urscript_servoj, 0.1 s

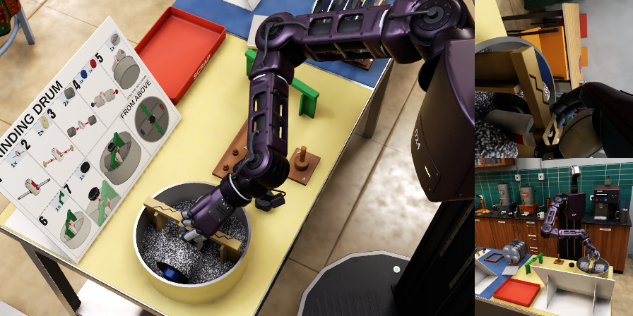R joints 57 34 -89 113 6 -68 24, 503 -37 978, 53 -36 -77, 56 83 0, 29, tips 13 18 105, 20 59 106, 5 59 105, -8 34 52, -17 33 47. Torso joints 800. Base. Camera 468 514 2060, -5 -54 -84, -99 11 -1
servoj([0.9895, 0.5890, -1.5560, 1.9798, 0.1117, -1.1794, 0.4195])
rq_move(165)
set_thumb([0.013, 0.018, 0.105])
set_index([0.020, 0.059, 0.106])
set_middle([0.005, 0.059, 0.105])
set_ring([-0.008, 0.034, 0.052])
set_little([-0.017, 0.033, 0.047])
set_torso([0.800])
set_base([0.000, 0.000, 0.0000])

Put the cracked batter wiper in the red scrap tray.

servoj([0.9905, 0.5883, -1.5561, 1.9807, 0.1124, -1.1815, 0.4185])
rq_move(211)
set_thumb([0.015, 0.040, 0.098])
set_index([0.019, 0.047, 0.103])
set_middle([0.005, 0.048, 0.101])
set_ring([-0.008, 0.034, 0.051])
set_little([-0.017, 0.033, 0.046])
set_base([0.000, 0.000, -0.0001])
